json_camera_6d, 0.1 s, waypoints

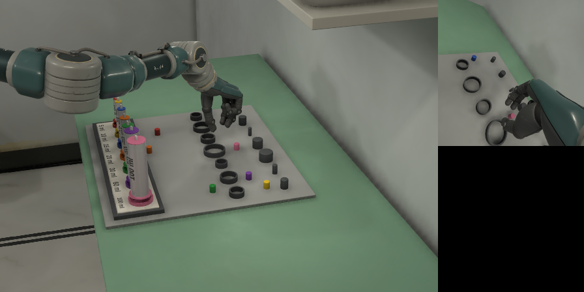R 1 -53 1699, 2 89 46, 72 -34 61, 23, tips 15 28 124, 24 66 125, 6 66 125, -10 40 66, -21 39 60. Camera 805, -2 -89 -46
{"arm": {"position": [0.001, -0.053, 1.699], "rotation": [-0.696, -0.320, 0.643, 0.718, -0.335, 0.610], "gripper": 0.023, "thumb": [0.015, 0.028, 0.124], "index": [0.024, 0.066, 0.125], "middle": [0.006, 0.066, 0.125], "ring": [-0.010, 0.040, 0.066], "little": [-0.021, 0.039, 0.060]}}

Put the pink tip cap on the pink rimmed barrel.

{"arm": {"position": [0.038, -0.030, 1.698], "rotation": [-0.691, -0.316, 0.650, 0.722, -0.346, 0.599], "gripper": 0.024, "thumb": [0.015, 0.028, 0.124], "index": [0.024, 0.066, 0.125], "middle": [0.006, 0.065, 0.125], "ring": [-0.011, 0.040, 0.066], "little": [-0.021, 0.039, 0.060]}}
